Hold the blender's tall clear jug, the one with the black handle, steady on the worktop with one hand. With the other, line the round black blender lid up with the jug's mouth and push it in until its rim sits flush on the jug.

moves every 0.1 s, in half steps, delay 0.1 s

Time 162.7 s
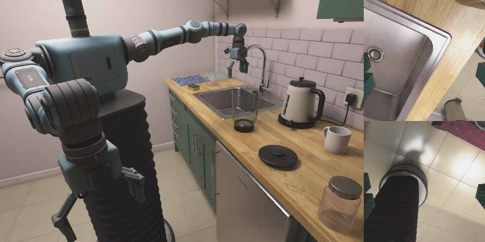C525 R458582320500600500426500432120e419544362 L569575540500600500426500432120e511514524

hold
L497500501500498500500
L496502507502492501500
L492504519504484499500
L491508529506472500500
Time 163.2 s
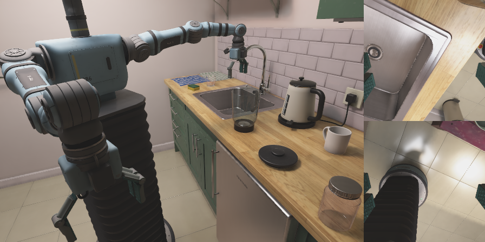C525 R458582320500600500426500432120e419544362 L568575542500600502431501428120e510515526

L490514532509462499500
L494518534512456495500e487526523
L500520527515450492500e486534525
Re501500498 L511520518516446488500e491542514
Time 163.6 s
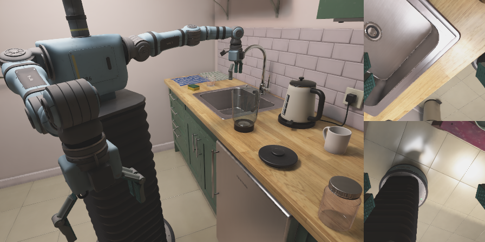C525 R458582320500600500426500432120e419543362 L567579549501600509458509410120e508520530

Re499500502 L524516510516444482500e499546504
L534506498513444477500e504542493
L543496488512448474500e509542486
L547486483511452472500e512534481
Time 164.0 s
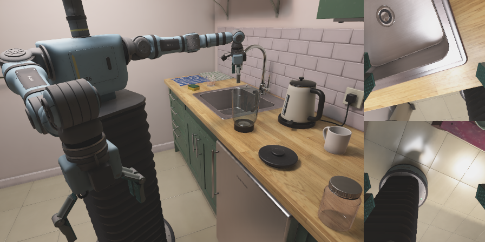C525 R458582320500600500426500432120e419544362 L574581549510597521500521402120e508529529

L546478481509458471500
L537476482506466475500
L527480487504476480500
L514490494501488490500
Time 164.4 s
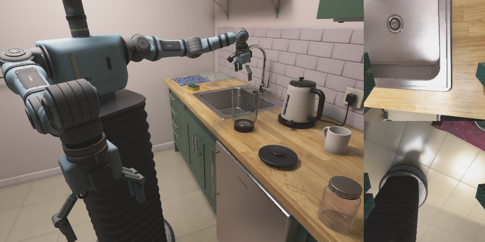C525 R458582320500600500426500432120e419544362 L581576546520593530529523407120e511533525

L507496498
hold
hold
hold
L501496496501498498460
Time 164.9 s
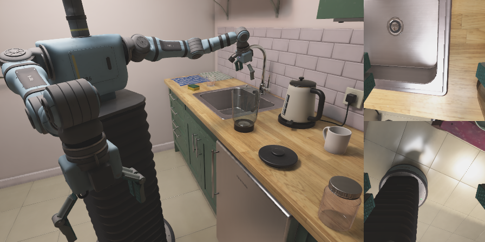C525 R458582320500600500426500432120e419544362 L582576545521593530531522408120e511534524

L502494492501492496460
L504492480504484495460
L506488466505476491460
L511482445504468489460
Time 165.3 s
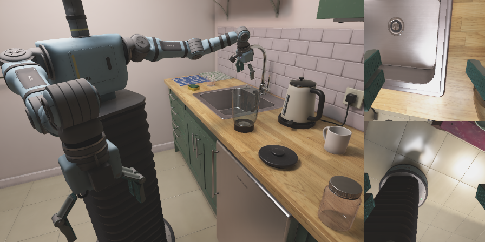C525 R458582320500600500426500432120e419544362 L583575543521592532538523410091e512535523

L512480426504462489473
L511478409504462487500
L508482402504468487500
R498500499 L504488399504472487500
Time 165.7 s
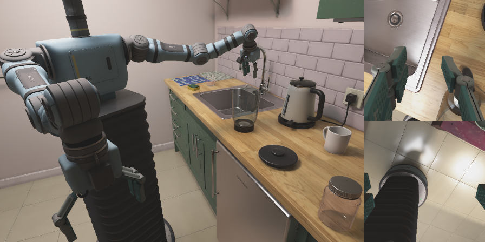C525 R458582320500600500426500432120e419544362 L586570526520589541564520426043e518540505

L502494400504474489500
L499500401504476489500
L495506400504476487500
L490514403502476486500
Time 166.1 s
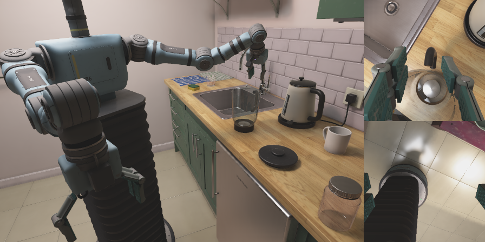C525 R458582320500600500426500432120e419544362 L586569507520586547577516438043e520542491

L487518406502476486500
L486518424504478489500
L486518443503482490500
L488514463500488492500
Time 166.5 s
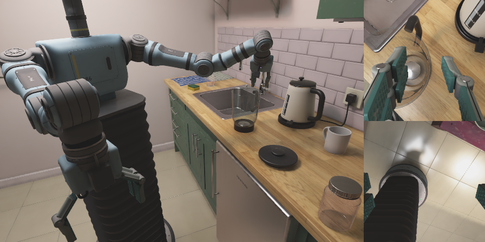C525 R458582320500600500426500432120e419544362 L583572488519583553588509454043e519545476

L493510477499492496500
L497504491
hold
L499500502500500500500
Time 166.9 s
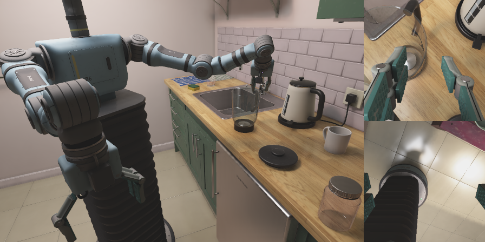C525 R458582320500600500426500432120e419544362 L582574482519582555591506460043e518546471

hold
hold
L501504503
L502510507
L504518514
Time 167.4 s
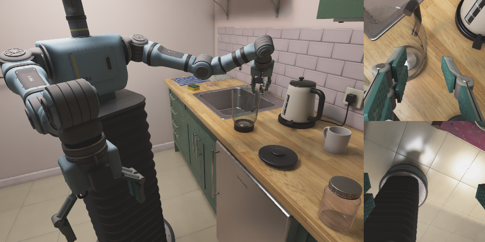C525 R458582320500600500426500432120e419544362 L582575482519582555591506460043e518546471

L506528521
L509538526
L511544531
L509542530
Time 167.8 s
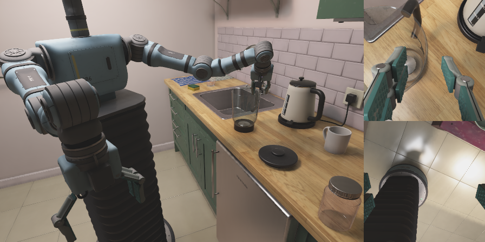C525 R458582320500600500426500432120e419544362 L584582487519582555592506460043e518549475

L509536526
L505524516
L503516509
L503508505
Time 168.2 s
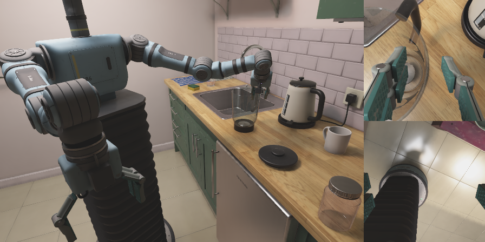C525 R458582320500600500426500432120e419544362 L585589492519582555592506460043e517550478

L501504503
hold
hold
L500498500500500500460
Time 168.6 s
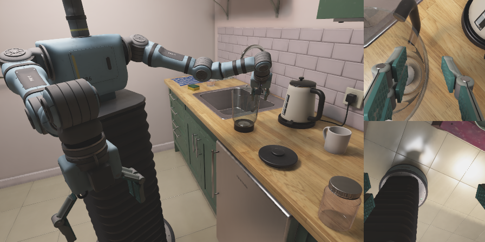C525 R458582320500600500426500432120e419544362 L586590493519582555591506460043e517550478

L500500500500500500460
L498500499500500500460
hold
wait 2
L500500500500500500460
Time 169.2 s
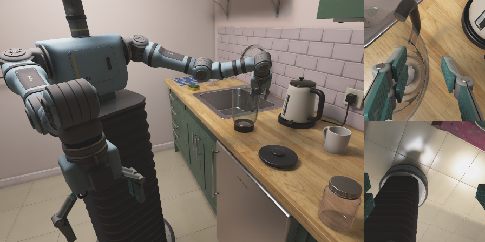C525 R458582320500600500426500432120e419544362 L586590492519582555591506460033e517550478

hold
L500498500
hold
hold
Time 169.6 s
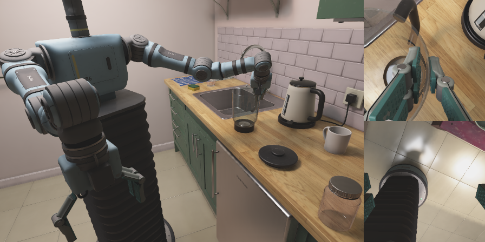C525 R458582320500600500426500432120e419544362 L586590493519582555592505460009e517550478

hold
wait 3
L496496499
hold
L497496501
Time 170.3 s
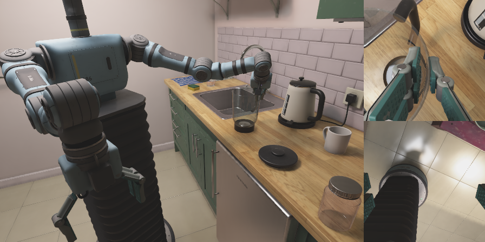C525 R458582320500600500426500432120e419544362 L586590492519582555592505460009e517551478

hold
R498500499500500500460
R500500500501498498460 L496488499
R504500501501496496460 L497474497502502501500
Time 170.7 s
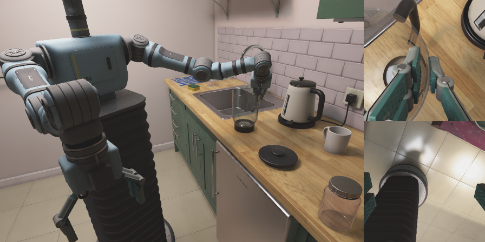C525 R458582320500600500427500432104e419544362 L586589492520582554591505460009e517551479

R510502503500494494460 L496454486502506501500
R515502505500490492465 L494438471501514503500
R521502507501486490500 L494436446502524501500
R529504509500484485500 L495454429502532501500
